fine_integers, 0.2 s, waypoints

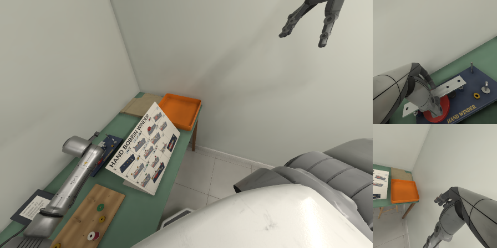R 384 -584 615, 0 0 -100, 100 0 0, 104, tips 9 -10 133, 25 112 135, 7 113 135, -11 113 131. L 678 298 77, 9 -10 -99, -71 -71 1, 12, tips 17 -32 122, 18 -71 124, 7 -49 68, -11 -46 61. Base. Camera 124 -37 736, 59 -29 -76, -45 -90 0
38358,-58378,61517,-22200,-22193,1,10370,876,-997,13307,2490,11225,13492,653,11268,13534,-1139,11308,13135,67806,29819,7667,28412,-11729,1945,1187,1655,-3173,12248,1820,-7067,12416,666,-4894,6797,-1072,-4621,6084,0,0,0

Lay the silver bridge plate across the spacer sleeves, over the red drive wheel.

38358,-58380,61516,-22198,-22190,2,10370,877,-993,13308,2491,11221,13493,654,11266,13535,-1140,11305,13136,67795,29837,7395,28628,-11785,2374,0,1754,-4166,11943,1931,-6118,12011,667,-4847,6824,-1074,-4624,6077,7,10,6
